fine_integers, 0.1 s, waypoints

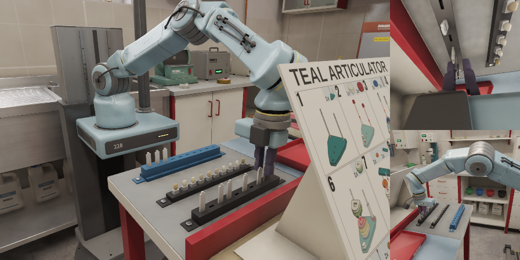R 717 56 48, 0 0 -100, -100 1 0, 14. Base. Camera 997 -347 283, -75 58 -32, 61 79 1
71717,5559,4795,22117,-22231,-2,1400,0,0,0

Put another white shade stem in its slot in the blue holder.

71521,5572,4561,22274,-22231,12,1400,2,38,-2
